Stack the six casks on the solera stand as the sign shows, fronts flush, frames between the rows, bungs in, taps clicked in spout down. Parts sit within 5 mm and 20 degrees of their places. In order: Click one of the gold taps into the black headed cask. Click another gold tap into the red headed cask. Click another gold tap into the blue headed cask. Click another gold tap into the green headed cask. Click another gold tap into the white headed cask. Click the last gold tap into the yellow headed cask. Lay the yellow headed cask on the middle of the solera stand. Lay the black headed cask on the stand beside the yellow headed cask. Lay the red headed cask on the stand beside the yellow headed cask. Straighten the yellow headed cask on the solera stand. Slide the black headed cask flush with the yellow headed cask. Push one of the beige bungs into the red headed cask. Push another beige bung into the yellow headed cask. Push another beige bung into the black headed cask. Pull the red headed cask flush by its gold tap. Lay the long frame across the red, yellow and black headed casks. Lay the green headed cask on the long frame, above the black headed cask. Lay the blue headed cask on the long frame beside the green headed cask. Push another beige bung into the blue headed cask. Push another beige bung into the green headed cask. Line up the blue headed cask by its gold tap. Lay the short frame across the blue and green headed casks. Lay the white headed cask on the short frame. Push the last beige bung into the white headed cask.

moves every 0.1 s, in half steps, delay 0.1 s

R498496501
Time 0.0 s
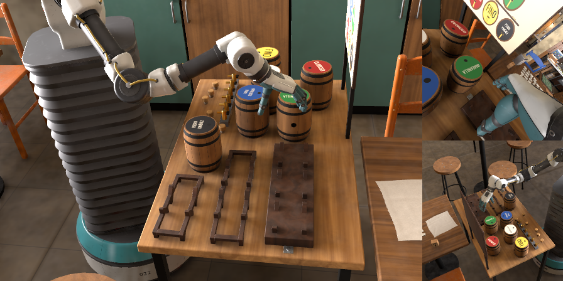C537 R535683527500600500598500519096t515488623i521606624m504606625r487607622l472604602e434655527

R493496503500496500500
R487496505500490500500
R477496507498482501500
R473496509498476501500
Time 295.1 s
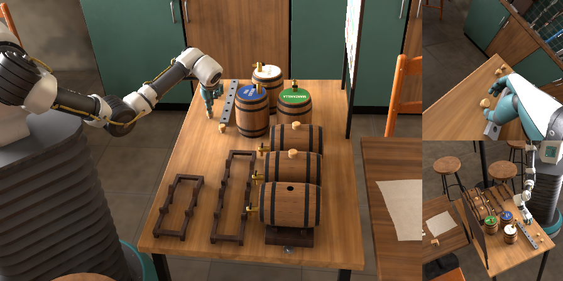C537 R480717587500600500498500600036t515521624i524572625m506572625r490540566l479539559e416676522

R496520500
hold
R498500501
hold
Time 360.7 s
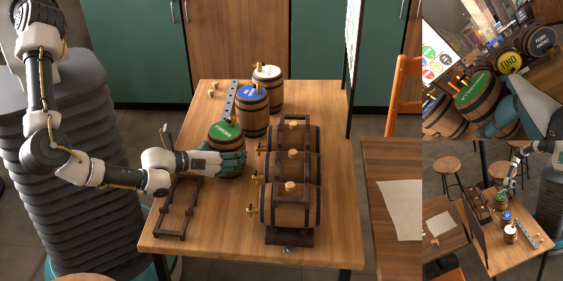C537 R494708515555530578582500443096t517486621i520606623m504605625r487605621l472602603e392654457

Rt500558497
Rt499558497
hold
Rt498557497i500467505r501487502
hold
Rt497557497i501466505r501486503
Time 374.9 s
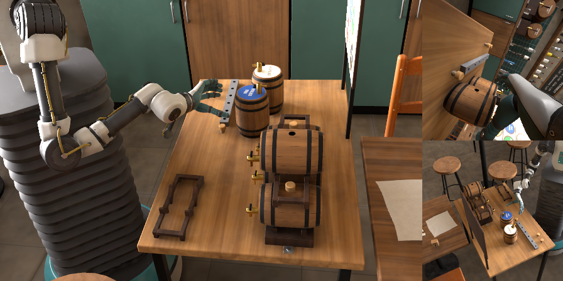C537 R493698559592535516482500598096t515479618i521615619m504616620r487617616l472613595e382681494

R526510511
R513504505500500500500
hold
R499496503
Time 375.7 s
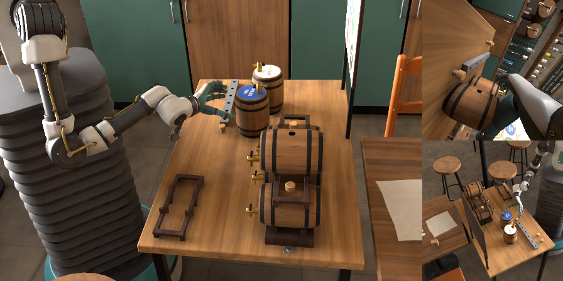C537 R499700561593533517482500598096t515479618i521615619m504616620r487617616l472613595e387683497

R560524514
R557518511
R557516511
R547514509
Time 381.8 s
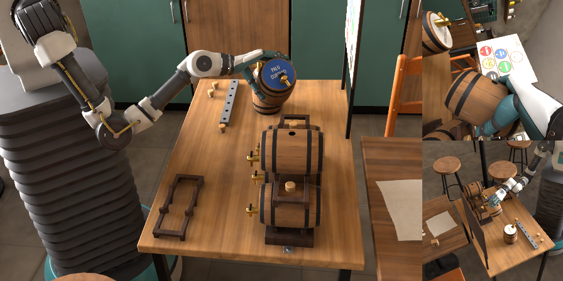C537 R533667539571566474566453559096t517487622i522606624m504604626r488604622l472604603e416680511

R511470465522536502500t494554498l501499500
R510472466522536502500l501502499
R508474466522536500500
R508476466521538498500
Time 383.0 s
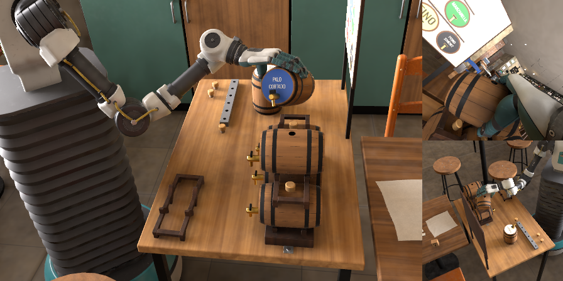C537 R538659519549577460577440478096t515487622i522606624m504605626r488605622l473606601e429674520

R499488477516538491500l500498501
R499490477516538491500
R498492479515538489500
R496492480514538488500
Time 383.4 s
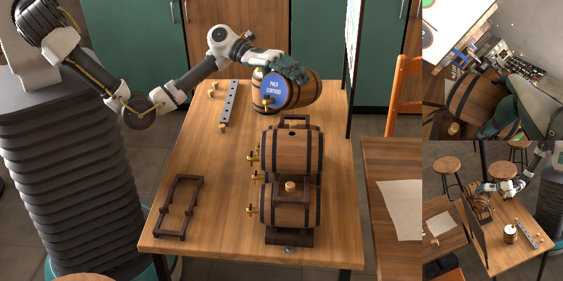C537 R538659514543579457566440456096t514485622i522606624m504605626r488605622l473604602e432672522

R497492482514538488500t498554498l500501500
R497492482512538488500
R497492482512540488500
R495494483512538488500t499553498i498461504l500497502
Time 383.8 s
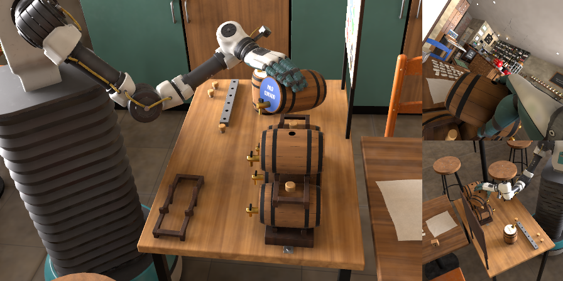C537 R538658510538580454547440436096t514487622i522606624m504604626r488605622l473606601e437669526

R496496484514538488500
R494498485512538486500
R494498485512540486500
R494500485512540486500
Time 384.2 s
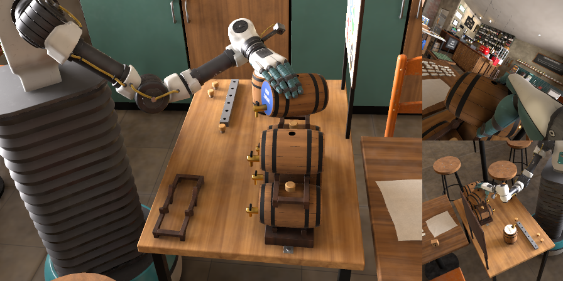C537 R537660506532581451520444420096t516487622i521606624m504604626r487604623l472605602e444662530

R494494485512538486500
R494492485512536486500
R493496488510532487500
R494506490507526491500
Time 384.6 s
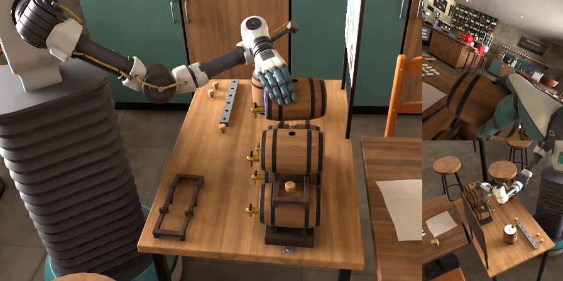C537 R537660503528582451498449414096t515486622i521606624m504604626r487604623l472605602e448657532

R493526494505516496500
R496538500
R494532502500502500500
hold
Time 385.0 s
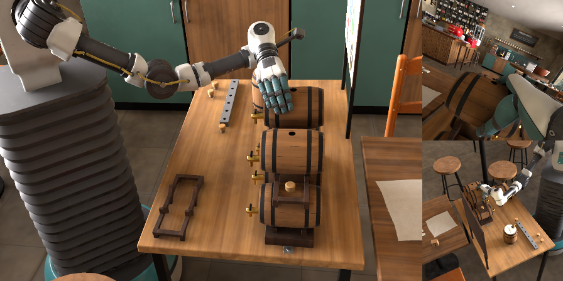C537 R537666502525583450488452413096t516487622i521606624m504604626r487604623l472605602e450654533

hold
hold
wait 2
R497506497499498498500
R498520494497496497500
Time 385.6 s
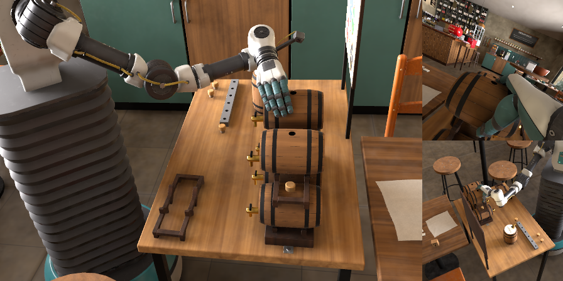C537 R536668502525583450488452413096t516486622i521606624m504604626r487604623l472605602e449655533

R498530494
R497528497
R496522502
R494512502
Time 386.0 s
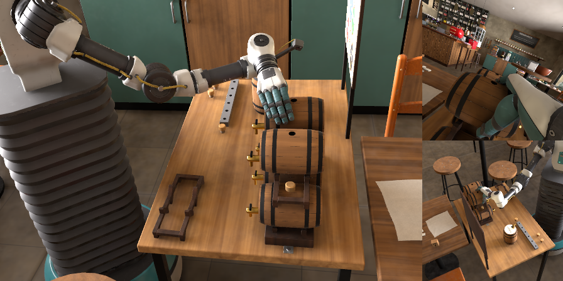C537 R537674501527582449489450414096t515485622i521606624m504604626r487604623l472605602e448657533

hold
hold
hold
hold
R496498502t497528503i499481504m501488501r501493502l500499501
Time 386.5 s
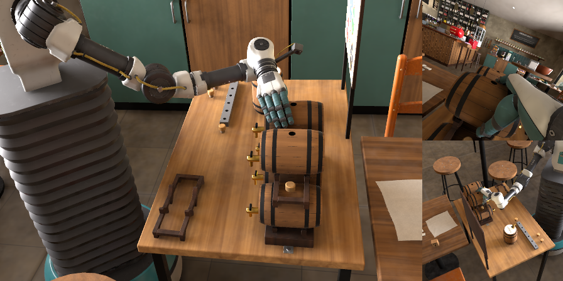C537 R537676501527582449489450414096t516486622i521606624m504604626r487604623l473605602e448657533

Rt500501500i500500501m500500501r500500501l499500500
R496498502t500499499i500502499m500502499r500502499l500502499
Rt498496497i500502498m500503497r500503498l500502498
Rt497495497i500507496m500509494r500505496l500508494
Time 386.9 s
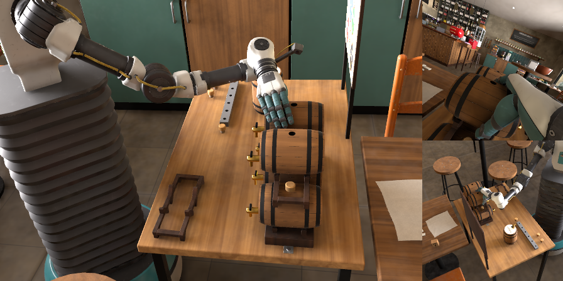C537 R537675501527582449489450414096t517483621i522610623m504606626r487606622l473606601e448657533

Rt496495496i499508494r500509495
R497500503t498496498i499509493
Rt500500499i499502496l499503498
Rt504501501i500499500r500502499
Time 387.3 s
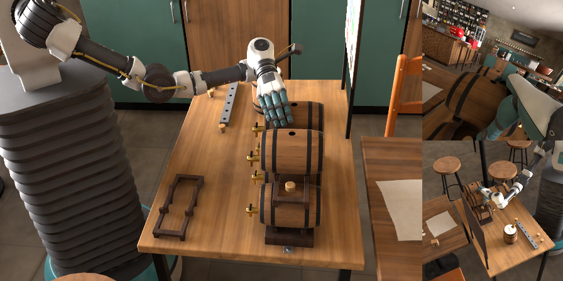C537 R537676501527582449489450414096t514478617i521617617m504615620r487614617l473611597e448657533

R496496502
Rt501500500
R497496503t498500500
hold
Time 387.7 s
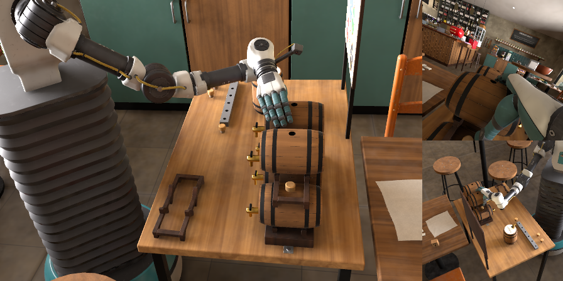C537 R537676501527582449489450414096t517479618i521615618m504615620r487616617l472613596e448657533

hold
hold
R491480510
R487464521
R482452529
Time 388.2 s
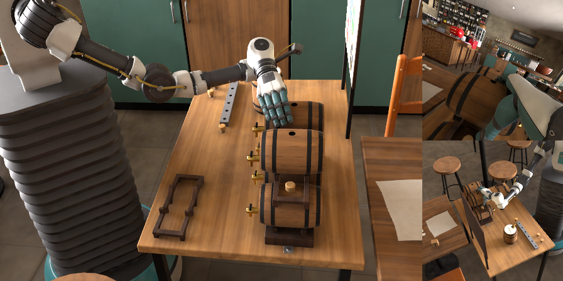C537 R536674503527582449489450414096t515479618i521615618m504615620r487616617l472613596e448658534

R482452529
R482452529
R485456526
R488468518
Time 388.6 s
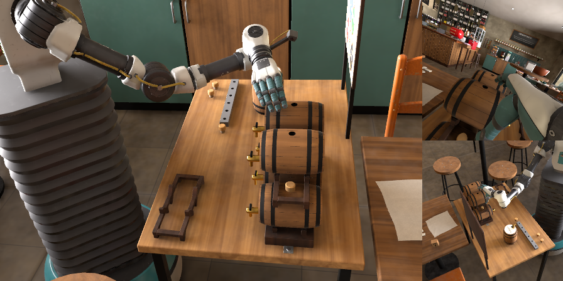C537 R533667507527582449489450414096t515479618i521615618m504615620r487616617l472613596e447658536

hold
hold
hold
hold
Rt500501500i501498501r500499500
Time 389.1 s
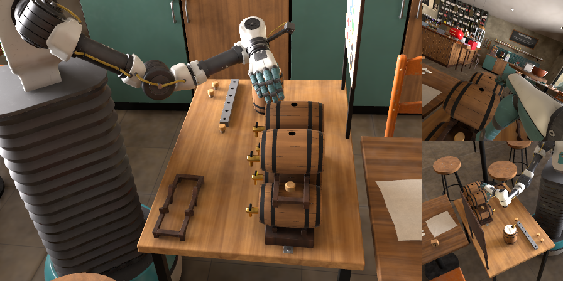C537 R532663509527582449489450414096t515479618i521615618m504615620r487616617l472613596e447657537

Rt500503502i502496503m501498501r500477503l500492505
Rt500506504i502493505m502495503r501440490l502465510
Rt500508505i502492505m502492505r502432465l506434492
Rr503451449l507437462
Rm501496502r501481463l504464456
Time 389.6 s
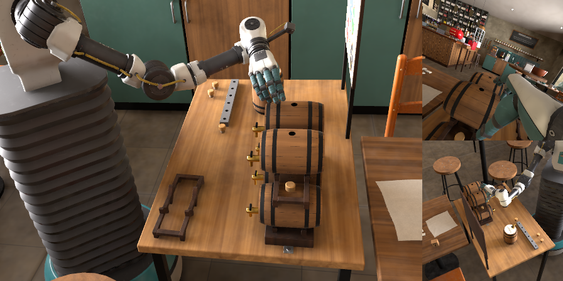C537 R532663510527582449489450414096t515485622i523608623m506609624r489549596l476560601e447657537

Rr501496485l502491473
Rr500500497l500500492
R497494503500498500500t500511501i500495501m500494500r501500495l501500495
R495492513500490504500t500517501i500488501m500488500
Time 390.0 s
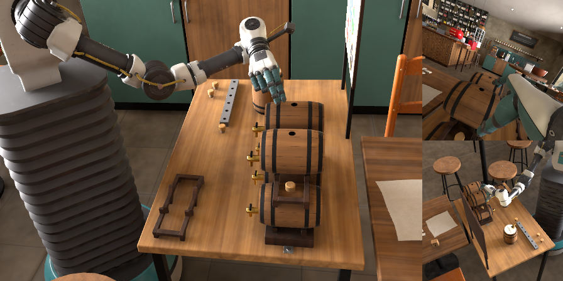C537 R532663510527582449489450414096t515488623i524605624m506606625r490540570l479539563e447657537

R493488525499480509500i500487501m500488500
R489484535500472515500t500513500i500489500m500488500r500500499
R485480543501466517500t500514500i500489500m500488500
R484484546500462520500t500514500i500489500m500488500
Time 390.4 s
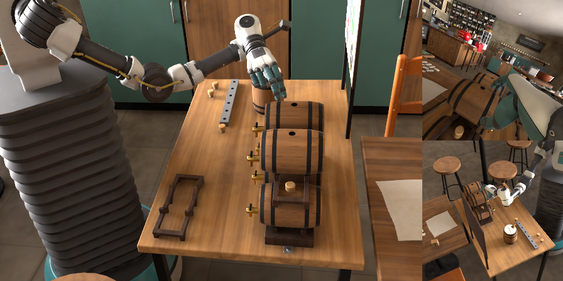C537 R532662513528583452501450413073t515505624i524592626m506593625r490540566l479539559e445660538

R485488547500460520500t500512500i500489500m500488500
R485490547500460520500t500503500i500489500m500488500
R485492547501462519500t500502500i500495500m500494500
R484494546501462519500t500501500i500494500m500495500
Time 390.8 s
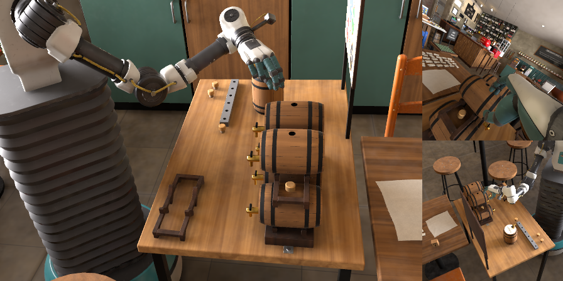C537 R529660524528588460533453418043t515519624i524576626m506576625r490540566l479539559e438665541

R484496546501462519500t500502500m500497500
R485496547501460519500t500504499i500495499m500497499
R485496547501460519500t502522495i499488497m500489497r500501498l500500498
R485498547501460519500t500506499i500497499m500497499r500500499l499500500
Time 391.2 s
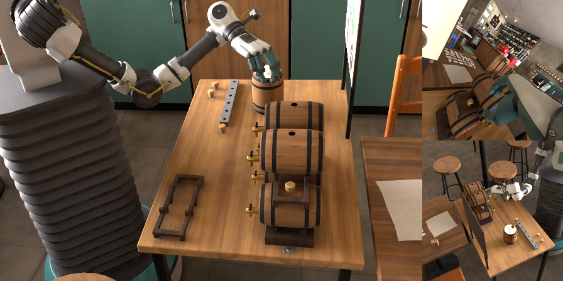C537 R527660532526591467555458428037t515521624i524572626m506573625r490540566l479539559e435667543

R484498546501460517500t499496501i500503501m500502501r499500500l500500501
R485500547501460517500r500500501
R484500546501460517500
R485502547501460517500
